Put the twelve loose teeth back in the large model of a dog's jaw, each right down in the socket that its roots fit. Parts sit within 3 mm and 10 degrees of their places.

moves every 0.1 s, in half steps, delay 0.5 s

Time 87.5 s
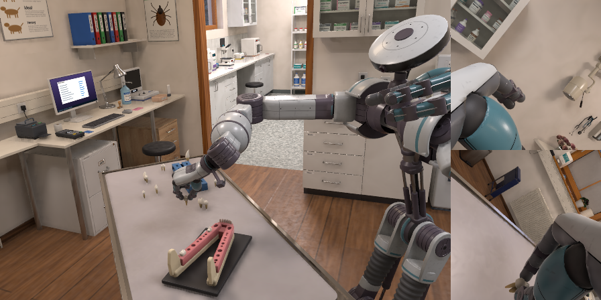C520 R461658551486588546401485500002t521542653i524573655m509555579e525600642 L564541394403522511515517597119t521514652i530370654m506370654e654645407

R546500372501514502500e531458350
R544496373499514503500e542484355
R544500383498514501500e546514369
R538506396500512500500e548522382
R530514419501510502500e545520404
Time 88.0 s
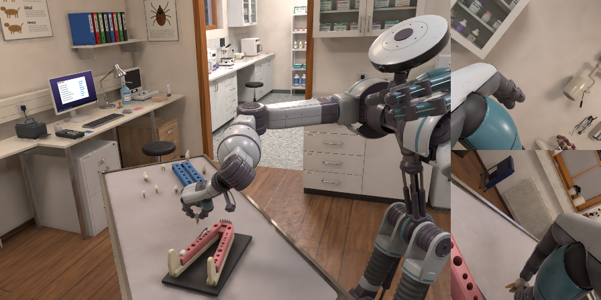C520 R473658517492587548402483514002t521542653i524573655m509555579e524602605 L564541394403522511515517597119t521514652i530370654m506370654e654645407

R521522439499506503500e540520427
R513522462
R508518480498502501500
R503512493
hold
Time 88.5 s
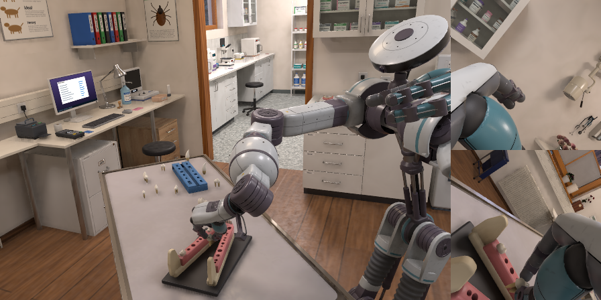C520 R485659485498587549405483527002t521542653i524573655m509555579e537601562 L564541394403522511515517597119t521514652i530370654m506370654e654645406

hold
hold
R500502500
R499504498501500502500
R499508498
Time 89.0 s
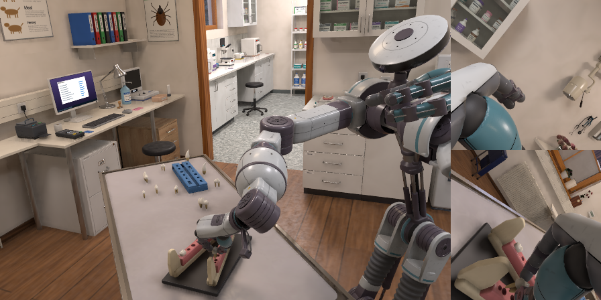C520 R487663479499587549406482529002t521542653i524573655m509555579e541604556 L564541394403522511515517597119t521514652i530370654m506370654e654645407

R502510499499500503500
R502510499
R500512500500500500500
R500516500t502510497i502489496m500501499
R500518500
R500518500
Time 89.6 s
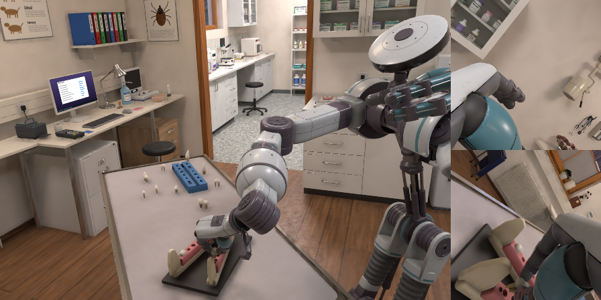C520 R487664479498587549406481529002t521542653i524573655m509555579e541605555 L564541394403522511515517597119t521514652i530370654m506370654e654645407

R500516500
R500512500
R500508500
R500506500
hold
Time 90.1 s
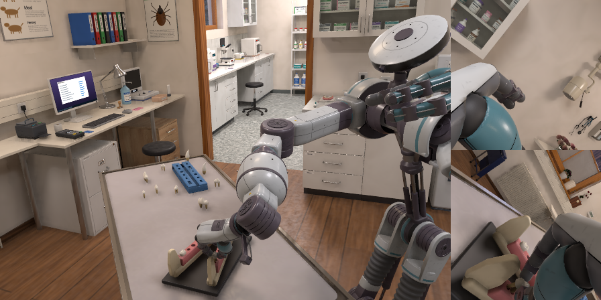C520 R487668479498587549406481529002t521542653i524573655m509556579e542607555 L564541394403522511515517597119t521514652i530370654m506370654e654645407

hold
hold
R500500500498500501500t501505499i500495499
R500498500494500502500t499500500i500499500
R500498500494498502500t500499500i500501500
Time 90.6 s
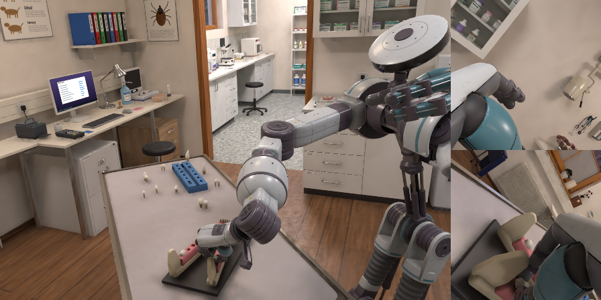C520 R487670479498587549406481529002t521542653i524573655m509556578e542609555 L564541394403522511515517597119t521514652i530370654m506370654e654645407

R499498503
R498498501498500501500t501499500i500501500
hold
Rt500495500i499505500m500500501
Ri499505500m500500502
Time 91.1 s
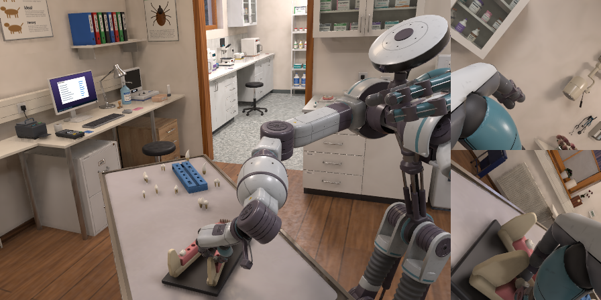C520 R487670479497588547406481529003t521541653i524574655m509556578e541609556 L564541394403522511515517597119t521514652i530370654m506370654e654645407

R501500502i499505500m500498508
R500492507500498500500t500499500m500498510
R497480514502496499500m500500506
R497460531502488499500m500501505e471466549
R494450552501482497500m500500503e456454581
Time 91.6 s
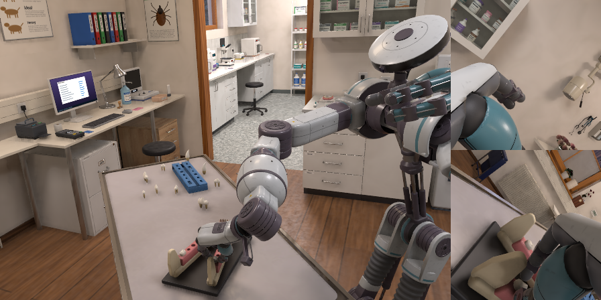C520 R487670479496589546406481529007t521539653i524576655m509556579e540609557 L564541394403522511515517597119t521514652i530370654m506370654e654645407

R489458580501472497500m500500503e445458618
R487476601501466497500m500500502e444464645
R486488621501458497500m500500502e450432665
R484494632501454494500t500499500i500501500e465404676
R485498638501454494500t501498500i500502500e478420684
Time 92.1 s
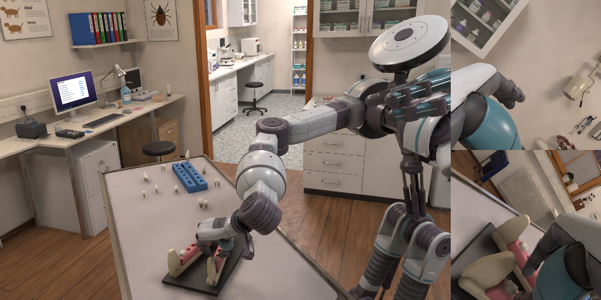C520 R487666482494588546405481525012t521535653i523581655m509555588e537605562 L564541393403522511515517597119t521514652i530370654m506370654e654645407

R487502637500454493500e492456690
R486504636501452494500t500498500e505478695
R482496636501452494500t500499500e526466693
R484502637501454494500e541472688
R485498634499454496500e556484685
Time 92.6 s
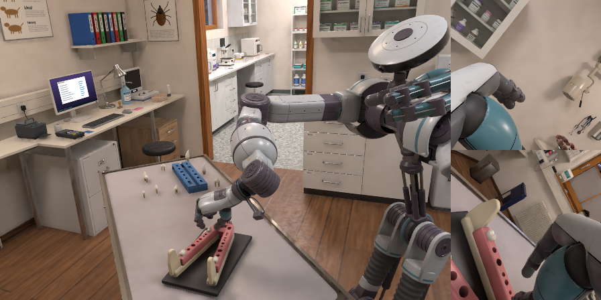C520 R483659509479588543402481491012t521535653i523581655m509554592e525588600 L563541394403521511515517597119t521514652i530370654m506370654e654645407

R487502633499454496500e569502683
R485502634501452494500e582508677
R483502631499454496500e591508661
R484504625499458496500e592508638
R486508607499462496500e582508609
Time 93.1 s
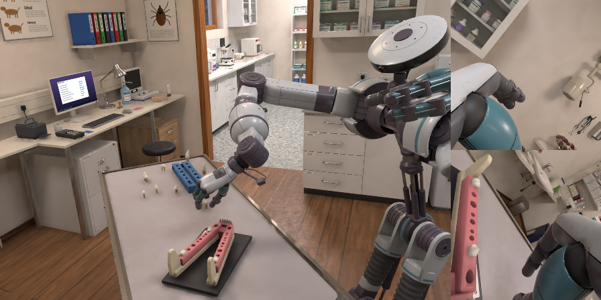C520 R478659547465588532416485447015t522533653i523582655m509554593e531578659 L564541394403521511515517597119t521514652i530370654m506370654e654645407

R487520584501470497500e561510575
R490536560501478497500e538510545
R493542536499488498500e520510523
R496542519499494498500e506516508
R497530507
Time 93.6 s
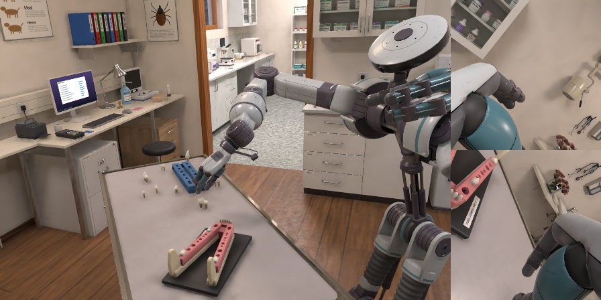C520 R474660577458589518441488420015t522533653i523582655m509554593e549580692 L564541394403521511515517597119t521514652i530370654m506370654e654645407

R499520503
hold
hold
hold
hold
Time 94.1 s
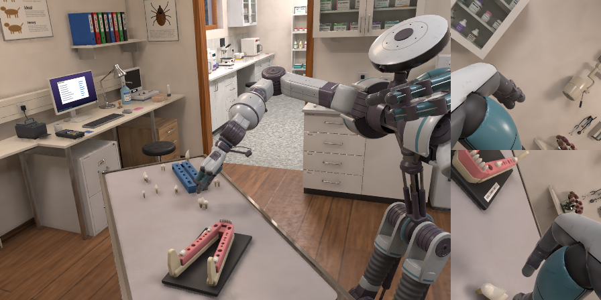C520 R472668590456589510456489411015t522533653i523582655m509554593e559583703 L564541394403521511515517597119t521514652i530370654m506370654e654645407

R500504500
R500510500502500499500
R501522502
R501534502
R500540500
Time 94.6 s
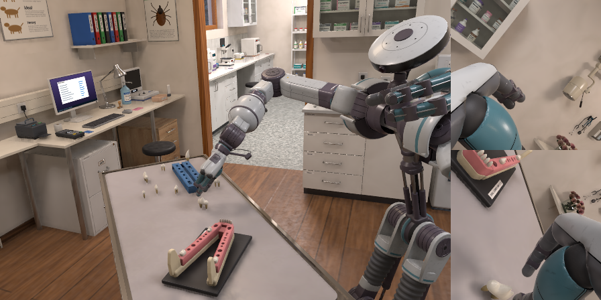C520 R472670591456589510456489411015t522533653i523582655m509554593e558584703 L564541394403522511515517597119t521514652i530370654m506370654e654645407

R499536498501498502500t500502500i500497500
R500524500t500505500i501493500
R500514500
R500506500t500505500i501493500
Rt500504500i501494500
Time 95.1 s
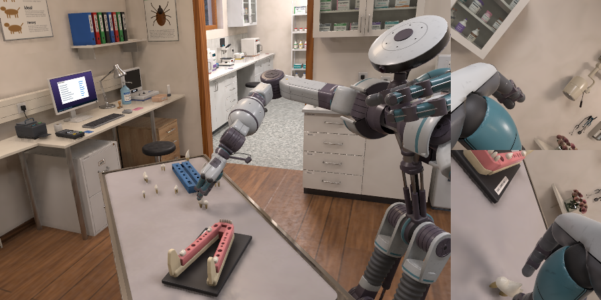C520 R473676591457590511456490411015t522533653i523582655m509554593e558586703 L564541394403522511515517597119t521514652i530370654m506370654e654645407

Rt500504500i501494500
Rt500501500i500497499
Rt500505498i500494497m500500499
Rt500509497i501490496m500499496
Rt501511497i502489497
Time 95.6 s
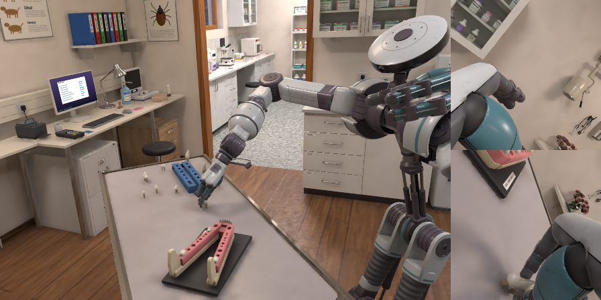C520 R472680591456589511457490410006t522539653i524575655m509554593e556589702 L564541394403522511515517597119t521514652i530370654m506370654e654645407

Rm500500496
R500498500m500500496
R500494500m500500496
R500484500m500500496e503486501
R500474500e503480501
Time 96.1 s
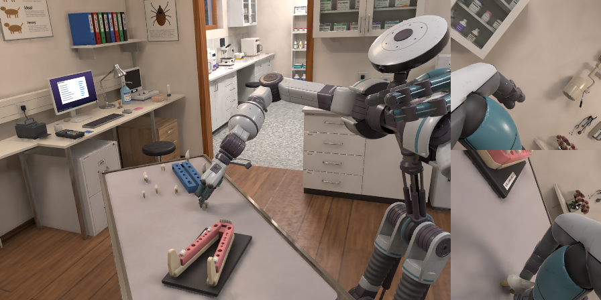C520 R472680591456589511457490410003t521540653i524572655m509554589e556590702 L564541394403522511515517597119t521514652i530370654m506370654e654645407

R499464498m500500496e506478501
R502466499e507480503
R499464498m500501497
R503482501
R500490500
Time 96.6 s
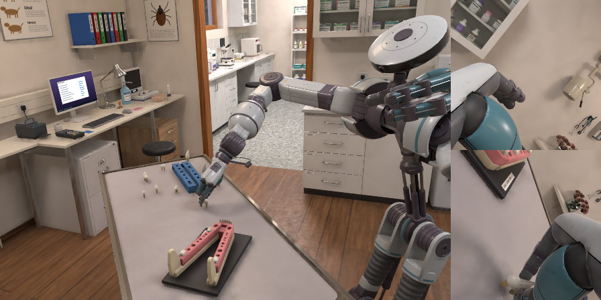C520 R472678591456589511457490410003t521540653i524571655m509554584e557589702 L564541394403522511515517597119t521514652i530370654m506370654e654645407

Rm500501498
hold
hold
R501490494500504500500
R503476486500506500500
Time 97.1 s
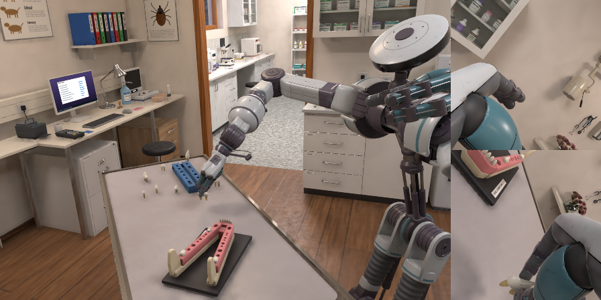C520 R473670591456589511457490410003t521540653i524571655m509555580e558584703 L564541394403522511515517597119t521514652i530370654m506370654e654645407

R505454468500512500500
R508440448500520500500e472474466
R513446423500530500500e451472439
R516462402500538500500e431474406
R516476385501544502500e417476375
R518492374503548501500e409482346
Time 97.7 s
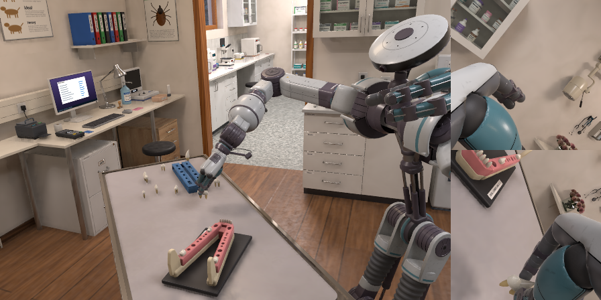C520 R473668590457589512455490411004t521540653i524571655m509556578e558583702 L564541394403522511515517597119t521514652i530370654m506370654e654645407

R520502370502550499500e415488326
R519500368501552502500e429488314
R520498370501552502500e443494306
R523502370503552501500t502510497i501491497e455506303
R522502369503552501500e472512303
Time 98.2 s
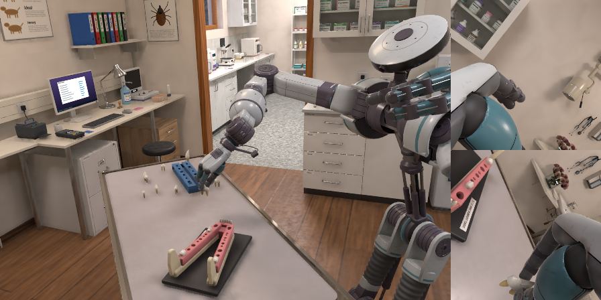C520 R477656567463590525429489431004t521540653i524571655m509556578e539576675 L564541394403522511515517597119t521514652i530370654m506370654e654645407

R519500368503552501500e489518307
R518498371503550501500e505524312
R519502376503550501500e517532319
R519502386501546502500e527534334
R517504397501540502500e533550357
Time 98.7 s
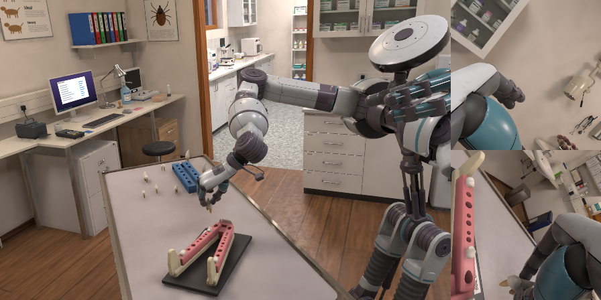C520 R482657534479590539405490471004t522540653i524571655m509556578e525576627 L564541394403522511515517597119t521514652i530370654m506370654e654645407

R512514419501532502500e530572388
R508524441501524502500e526580417
R505530465501516502500e517560447
R502520482501508502500
R500510493
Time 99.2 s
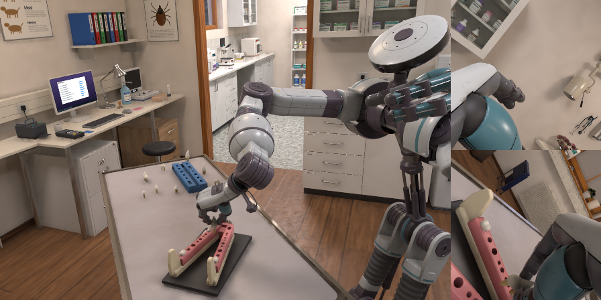C520 R487657505497589545401491511004t522540653i524572655m509556578e528582590 L564541394403522511515517597119t521514652i530370654m506370654e654645407

hold
hold
hold
R500502500
hold
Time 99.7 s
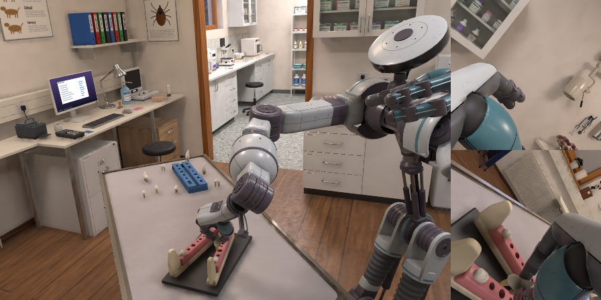C520 R489661490506589545405491531004t522540653i524572655m509556578e534597569 L563541394403522511515517597119t521514652i530370654m506370654e654645407

hold
R500500500
hold
hold
hold
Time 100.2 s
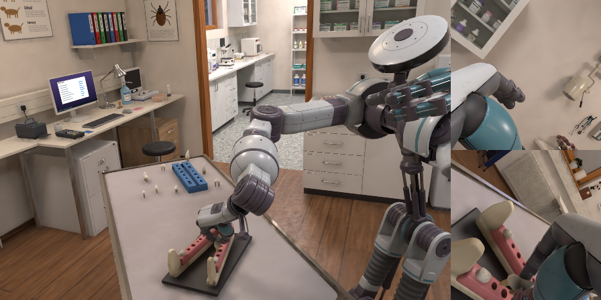C520 R489662490505589545405490531004t522540653i524572655m509556578e534597569 L564541394403522511515517597119t521514652i530370654m506370654e654645407

R500504500500498500500
R500508500499496498500
R500510500
R500508500500498500500
R500510500
R500512500
R500516500
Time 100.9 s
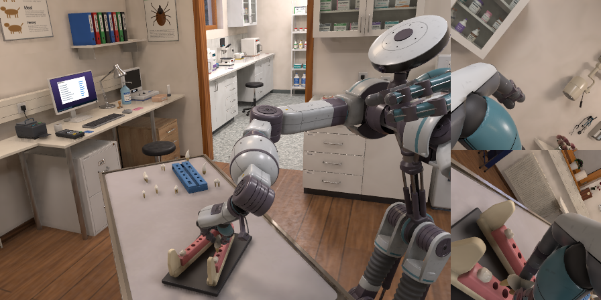C520 R489663490505589545405491529004t522540653i524572655m509556578e534598569 L564541394403522511515517597119t521514652i530370654m506370654e654645407

R500516500
R500518500
R500516500
R500514500
R500510500
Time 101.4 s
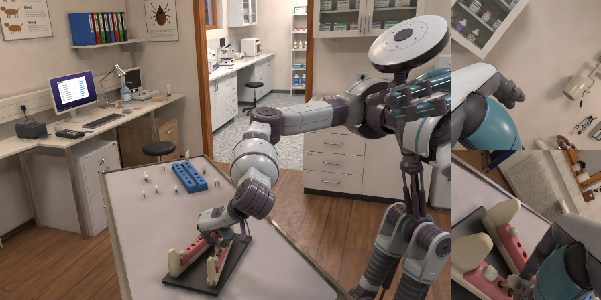C520 R489666490505589545405491529004t522540653i524572655m509556578e533600569 L564541394403522511515517597119t521514652i530370654m506370654e654645407

R500508500
hold
R500502500
hold
hold
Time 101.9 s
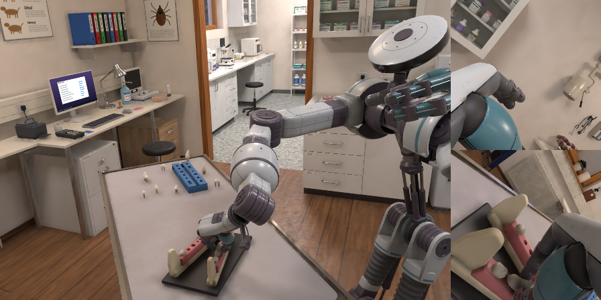C520 R489669490505589545405491529004t522540653i524572655m509556578e534602569 L564541394403522511515517597119t521514652i530370654m506370654e654645407

R500500500496498501500t501505499i501495499
R500498500494498502500t500499500i500499500
R501496502494500502500i500501500
R500498500496500501500
Rt500499500i500501500
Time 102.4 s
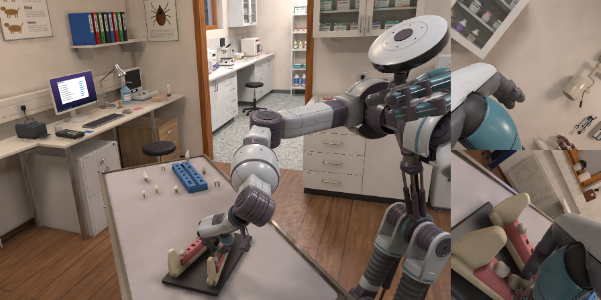C520 R489670490505589545405491529004t522540653i524572655m509556578e534603569 L564541394403522511515517597119t521514652i530370654m506370654e654645407

R500500500i500501500
Rt500495500i499505500m500500501
Rt500495500i499508499m500500502
Rm500498509
Rt500499500m500499506
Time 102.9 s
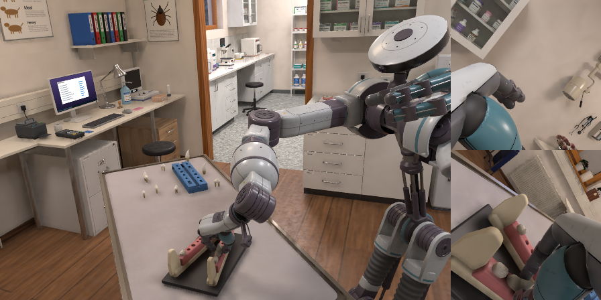C520 R489670490503591541404491528006t521538653i524573655m509556578e532602572 L564541394403522511515517597119t521514652i530370654m506370654e654645407

Rt500501500m500499509
R500498500m500500506
Rm500500506
hold
hold
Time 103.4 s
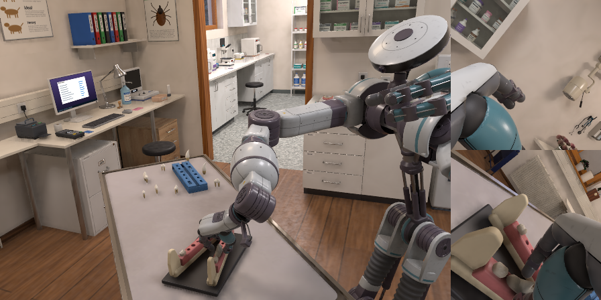C520 R489670490504591541404491528014t521533653i523581655m509554584e532602572 L564541394403522511515517597119t521514652i530370654m506370654e654645407

R501490504m500500501
R500478510500498500500
R499460523502492499500e489466530
R500450536503488501500e484440545
R500458553501482502500e481430564
R500478568502478499500e475450585
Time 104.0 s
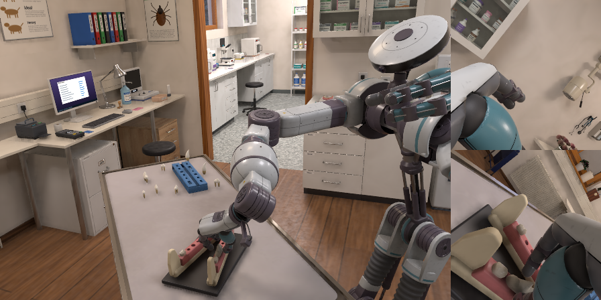C520 R489670490504591541404491528014t521534653i523582655m509554592e532602572 L564541394403522511515517597119t521514652i530370654m506370654e654645407

R499492580502474499500e475468602
R498500586502472499500e477478612
R498498589502472499500e484478618
R500500592502470499500e488480620
R502502591502470499500e494482623
